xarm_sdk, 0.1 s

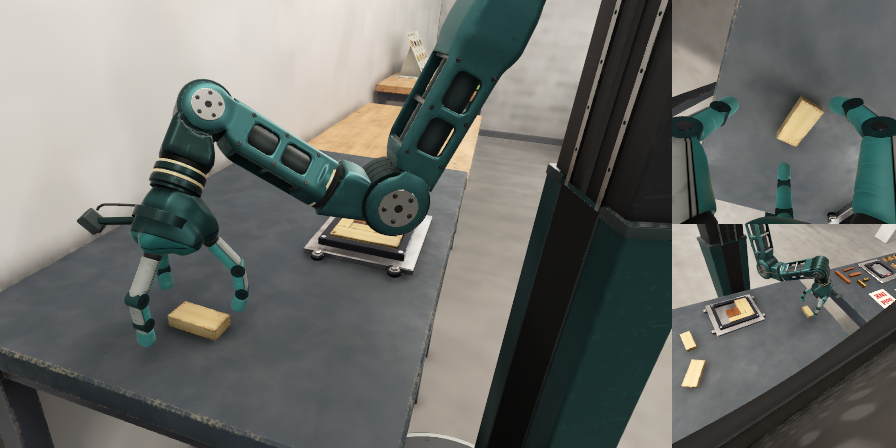R 466 116 53, -1 0 -100, -36 -93 0, 117, tips 0 -67 153, 58 33 153, -58 34 153. Camera 283 598 411, -1 -90 -44, -100 -1 5
arm.set_servo_cartesian([465.6, 116.4, 53.5, -180.0, 0.3, -21.1])
arm.set_gripper_position(673)
arm.move_thumb(0.0, -66.8, 152.6)
arm.move_index(57.8, 33.4, 152.8)
arm.move_middle(-58.1, 33.5, 152.8)

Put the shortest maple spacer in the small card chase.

arm.set_servo_cartesian([465.7, 116.4, 43.4, -180.0, 0.2, -21.1])
arm.set_gripper_position(632)
arm.move_thumb(0.0, -59.8, 152.6)
arm.move_index(53.8, 31.4, 152.8)
arm.move_middle(-54.1, 31.5, 152.8)
